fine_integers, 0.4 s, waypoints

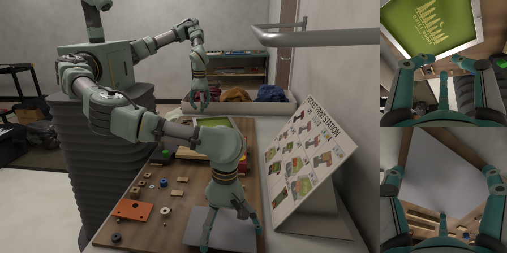R 584 -472 37, 0 0 -100, -100 0 0, 142, tips 0 -85 144, 75 41 144, -73 40 146. L 416 177 140, 0 0 -100, 34 -94 0, 39, tips 0 27 147, 24 -14 146, -24 -14 146. Base. Camera 623 -947 521, -21 90 -39, 98 21 -6
58446,-47158,3728,22214,-22150,-25,14210,0,-8494,14409,7454,4134,14411,-7279,4022,14578,41596,17731,14044,-30932,-5454,10,3858,0,2702,14662,2366,-1368,14616,-2386,-1372,14645,0,0,0

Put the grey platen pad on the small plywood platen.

56550,-40955,7989,22219,-22150,7,13816,0,-7807,14647,5772,3545,14995,-5601,3435,15064,41565,17737,14070,-30940,-5458,5,3824,0,2674,14661,2378,-1368,14610,-2395,-1384,14642,4,-1,-3
